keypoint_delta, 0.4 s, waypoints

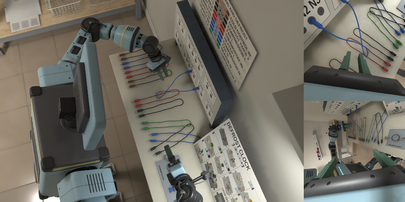R 57 1236 326, -23 55 81, 38 81 -45, 110. L 36 1511 849, 33 86 -39, -76 0 -65, 23. Base. Camera 1623, -2 91 42, 100 2 0

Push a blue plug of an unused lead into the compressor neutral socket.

R500500500 L471517559423501497444501450 B500500500
